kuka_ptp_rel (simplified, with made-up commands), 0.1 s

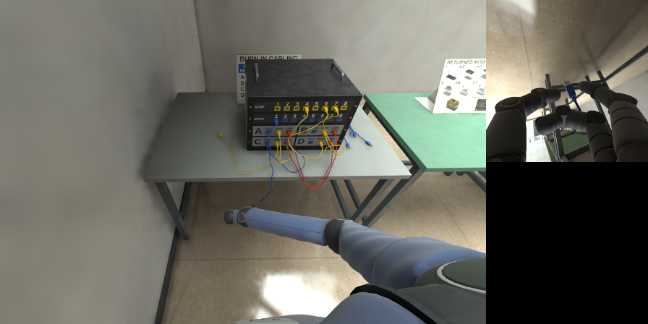R joints 29 22 -72 69 -8 -94 72, 703 -277 464, 22 -73 -65, 95 2 30, 2, tips 0 -22 169, 15 30 178, -15 -25 119. Torso joints 756. Base. Head -14 46. Camera 134 -24 1573, 67 -16 -72, -24 -97 0

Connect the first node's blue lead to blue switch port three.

PTP_REL {A1 -0.02, A2 0.40, A3 0.17, A4 0.17, A5 -0.02, A6 0.23, A7 -0.17}
GRIP(2.1)
